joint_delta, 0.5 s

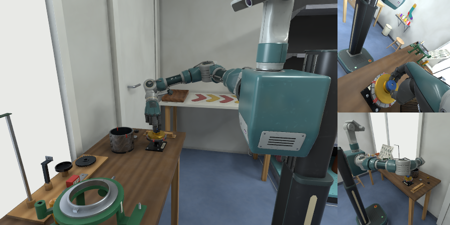R joints 103 67 -117 88 -43 79 80, 455 -293 99, -2 5 -100, -33 94 6, 20, tips 6 29 123, 25 62 125, 6 65 124, -10 43 56, -22 42 51. Torso joints 646. Base. Camera 237 613 469, 16 -94 -29, -99 -17 0

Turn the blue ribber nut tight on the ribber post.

R503502499502496495512508t500495500i500504499m501504500r500500500l500500500 B500500500
